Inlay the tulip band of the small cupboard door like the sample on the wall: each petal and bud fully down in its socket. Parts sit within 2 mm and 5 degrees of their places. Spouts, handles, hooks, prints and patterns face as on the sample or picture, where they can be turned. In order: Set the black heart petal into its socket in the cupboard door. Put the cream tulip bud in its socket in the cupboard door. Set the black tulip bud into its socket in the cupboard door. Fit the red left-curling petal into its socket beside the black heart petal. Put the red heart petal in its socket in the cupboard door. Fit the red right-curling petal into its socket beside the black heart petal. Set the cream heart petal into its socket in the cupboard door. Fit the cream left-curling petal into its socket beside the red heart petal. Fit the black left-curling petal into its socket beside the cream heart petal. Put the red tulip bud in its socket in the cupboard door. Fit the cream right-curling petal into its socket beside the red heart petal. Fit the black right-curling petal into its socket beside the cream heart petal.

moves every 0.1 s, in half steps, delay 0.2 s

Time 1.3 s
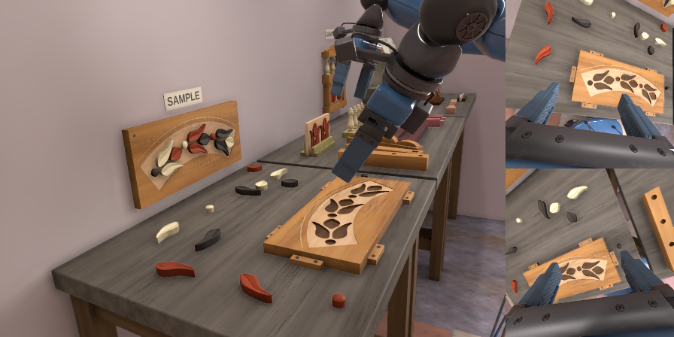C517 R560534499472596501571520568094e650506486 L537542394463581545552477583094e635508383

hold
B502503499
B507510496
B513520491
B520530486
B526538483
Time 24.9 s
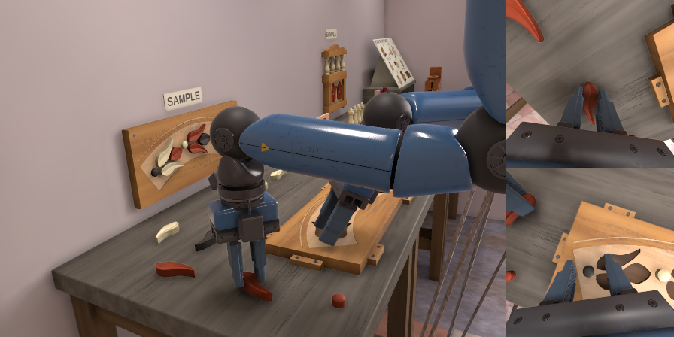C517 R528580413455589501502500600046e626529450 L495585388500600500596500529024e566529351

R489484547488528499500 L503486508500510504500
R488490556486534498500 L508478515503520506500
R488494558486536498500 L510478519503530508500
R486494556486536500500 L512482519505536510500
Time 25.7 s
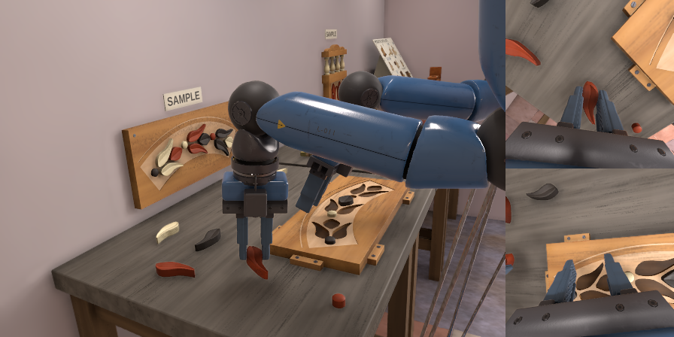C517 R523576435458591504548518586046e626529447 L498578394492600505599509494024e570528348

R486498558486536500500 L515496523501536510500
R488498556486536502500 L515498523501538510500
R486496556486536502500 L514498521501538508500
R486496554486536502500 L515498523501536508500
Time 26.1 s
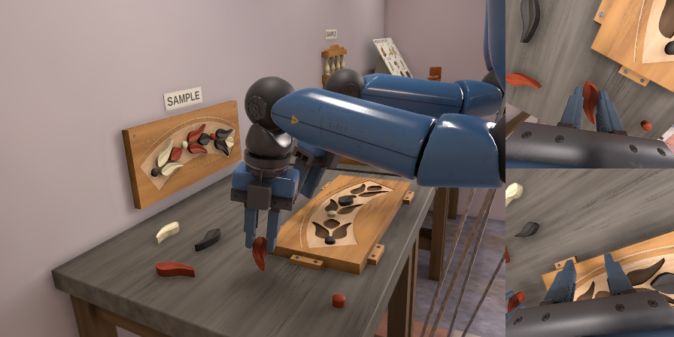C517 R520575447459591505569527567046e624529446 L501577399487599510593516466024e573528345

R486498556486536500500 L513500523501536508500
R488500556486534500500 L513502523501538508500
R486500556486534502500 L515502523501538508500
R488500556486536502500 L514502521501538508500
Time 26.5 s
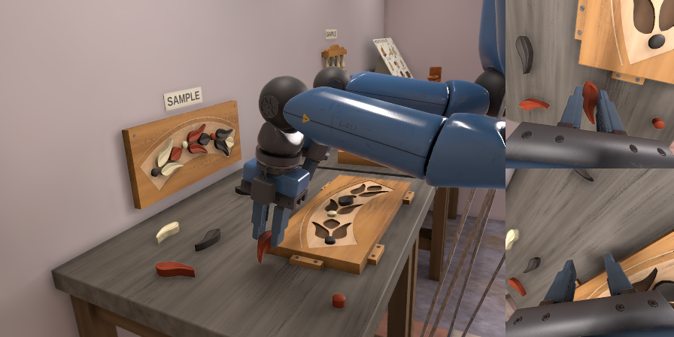C517 R517575460461592505584534543046e619529445 L504577404484598514578521442024e573527343

R486498556486536502500 L516500520499538508500
R486500556486536502500 L517500522499536508500
R486500556486536502500 L515500523499536508500
R488500554486534502500 L515500523499538508500
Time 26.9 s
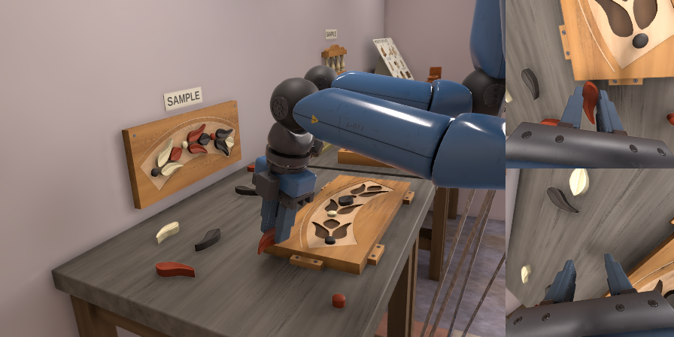C517 R514575472461592506591538514046e613529447 L508578408482597518557525422024e574527341

R486500554486534504500 L515500523497538508500
R486500556484536504500 L517500522497538508500
R486498556484536502500 L517498522497538508500
R486498556484536502500 L516498520497538508500
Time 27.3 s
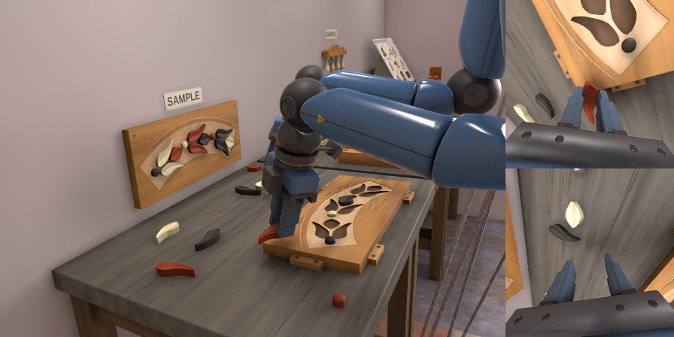C517 R511575484461592505591539485046e607528450 L511578413482596522531527409024e573527340

R488498554484534504500 L514500521497536508500
R488498554484534504500 L514500521497536506500
R486498556484536502500 L517498522497538506500
R486500554484534502500 L517498522495538507500
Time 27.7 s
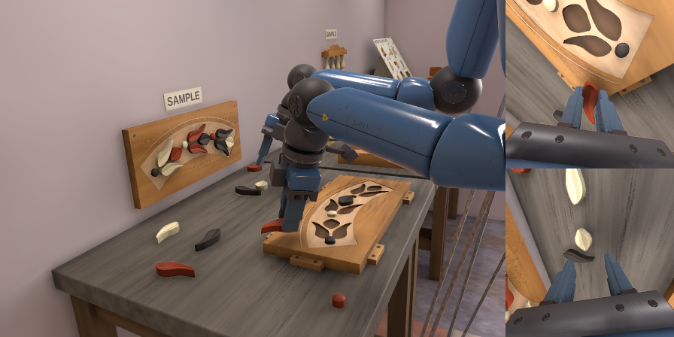C517 R508575496460592504582538457046e601527455 L514578418482595524502525403024e571527339

R486500554484534504500 L517498522495538509500
R486500554484534504500 L516498520495536507500
R488500554484534502500 L516500520495536507500
R488500554484534502500 L516500520495538507500
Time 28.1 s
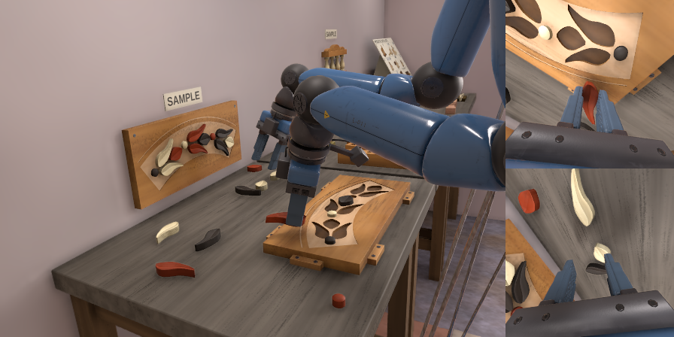C517 R504575508459591503567532433046e594525461 L518577423484595525473520406024e569528340

R486500554482534504500 L516500520495538507500
R486502554482534504500 L516498520495538507500
R488502554482534502500 L516498520493536507500
R488502554482534502500 L516500520492536505500
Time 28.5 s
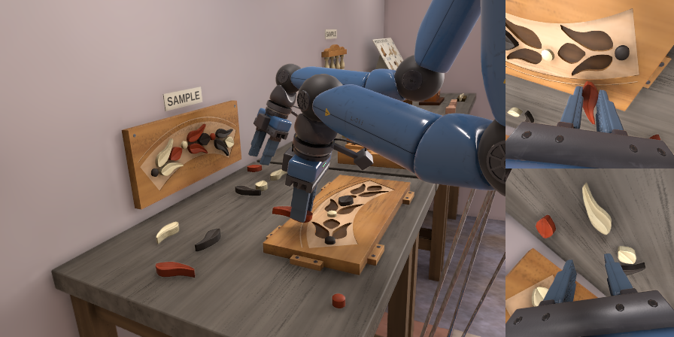C517 R501576520458591502546523414046e588521469 L521577427486596525446514417024e567528342

R486504554484534502500 L516500520492538505500
R486506552484532504500 L516500520492538505500
R489508545484528504500 L516500520492538505500
R492510539486526502500 L516500520492538505500
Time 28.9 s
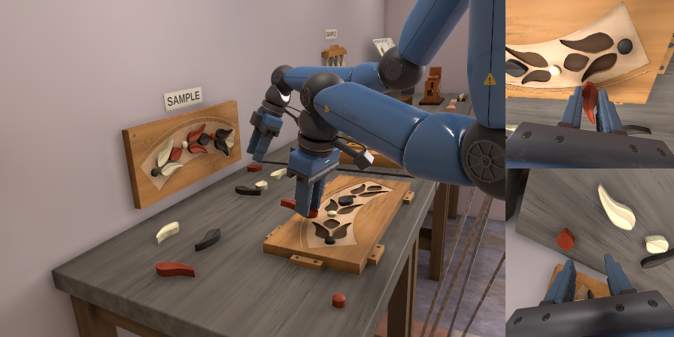C517 R498577532457590500522511403046e582515478 L525577432489597523424507435024e564529346

R492514533490522501500 L516500518492536505500
R493516527492516501500 L516498518492536505500
R496516519494512501500 L516500518492538503500
R497516512496508500500 L516500520492538503500
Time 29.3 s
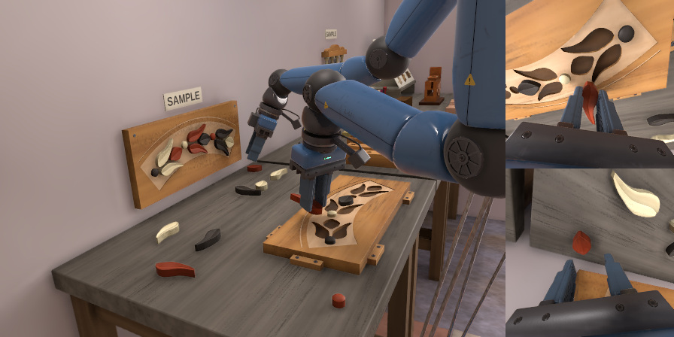C517 R496580539456590499506502400046e578510485 L528577436492598520409501459024e562529351

R499512506 L516500518492536503500
L516500518492536503500
L516502518490538501500
L516502518490538501500
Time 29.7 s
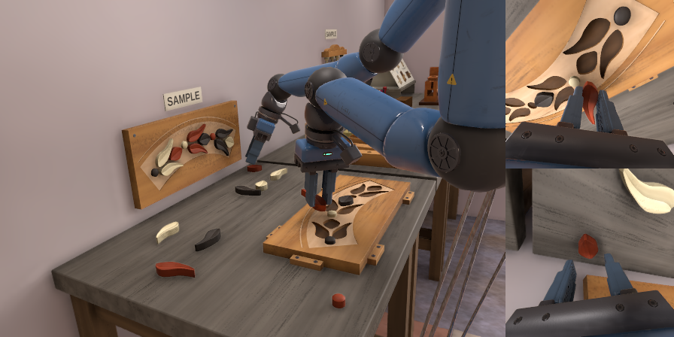C517 R496582541456590499502500400046e576507487 L532578441495599516401497486024e560529356

L516502518490536501500
L516502518492536501500
L516502516490538501500
L516504516490538501500
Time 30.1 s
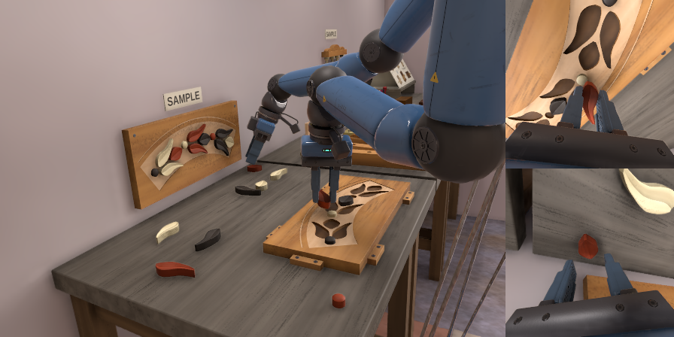C517 R496582541456590499502500400046e576508487 L535578445497600509401496515024e558528363

L514504517490536499500
L514504515492532499500
L511506513494526499500
L507506509494518499500
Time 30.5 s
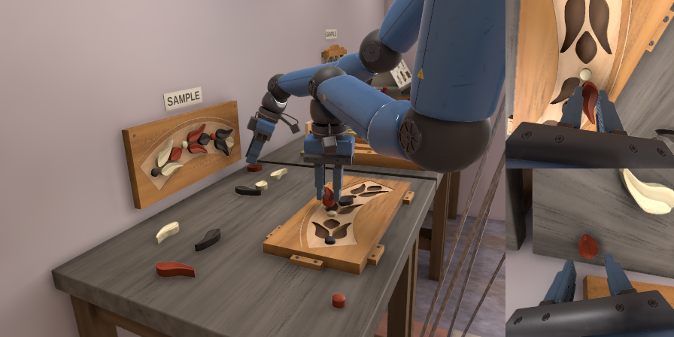C517 R496582541456590499502500400046e576508487 L538579448499600503409498542024e557528369

hold
L502500500500502500500
hold
hold
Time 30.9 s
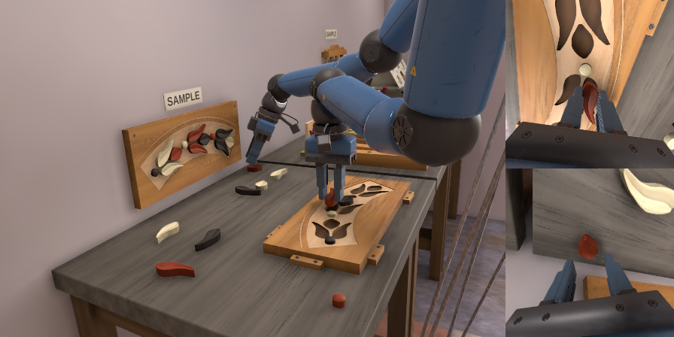C517 R496582541456590499502500400046e576508487 L539580450500600500413500549024e557527372

L500500500
hold
L500500502
L500500502
L500500502
hold
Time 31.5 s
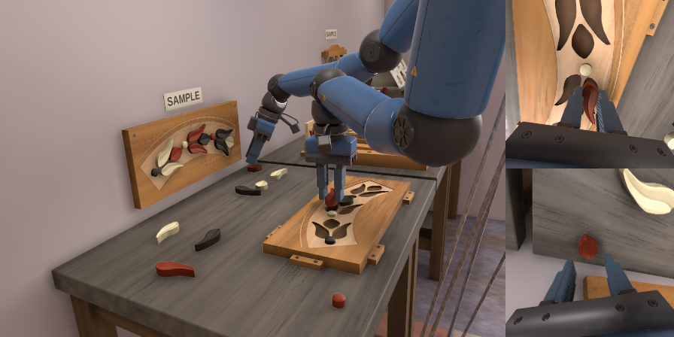C517 R496582541456590499502500400046e576508487 L539580450500600500413500549024e557527372

hold
R500508498 L500506498
R500518498 L500512496
R500520498 L500514496
R500514500 L500512498
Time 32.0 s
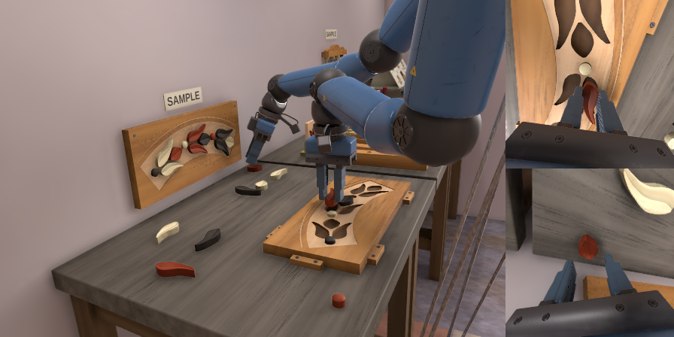C517 R496584541456590499502500400046e575507487 L539581450500600500413500549024e557527372

R500508500 L500514500
L500516500
L500516500
L500518500
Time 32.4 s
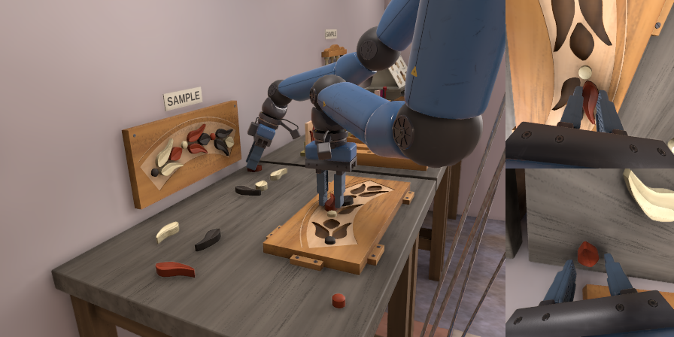C517 R496587541456590499502500400046e575506488 L539584450500600500413500549024e557527372

R500500500 L500512500
L500506498
R498502502498500500500
hold
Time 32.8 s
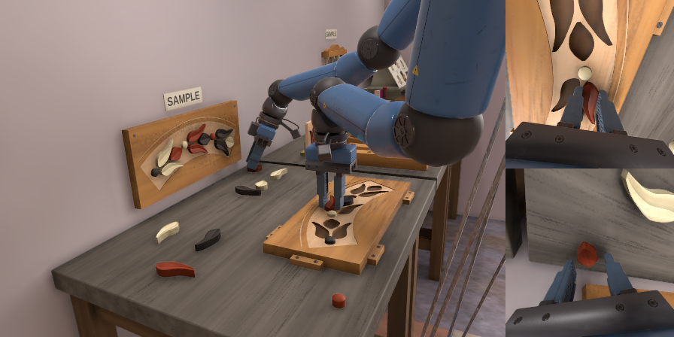C517 R496586540456590499502500400046e575506488 L539585450500600500413500549024e557527372

hold
hold
R500500500500500500460 L500506500500500500515
R500500500500500500460
